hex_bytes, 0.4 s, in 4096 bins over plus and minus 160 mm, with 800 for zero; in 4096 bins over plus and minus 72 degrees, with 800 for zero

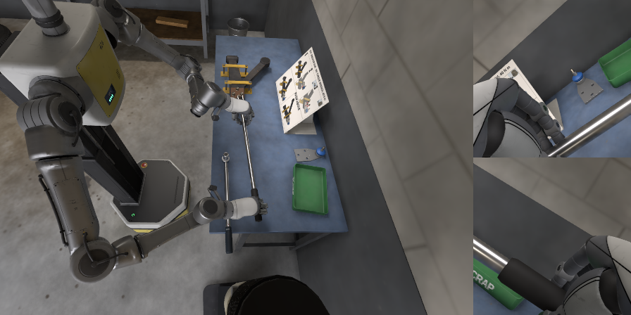R 143 861 272, 50 85 15, 86 -51 6, 5, tips 17 40 134, 25 61 136, 6 61 135, -11 62 131. L 88 809 653, 20 98 9, -97 21 -10, 11, tips 16 -37 134, 25 -64 135, 7 -64 135, -11 -64 131. Base. Camera 1025, 6 87 50, 100 -7 0

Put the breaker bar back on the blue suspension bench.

803801800800800800FFF80C80D8048008077F3800800800800800800800800800800800800FFF8008008008008008008008008008008008009B661586F
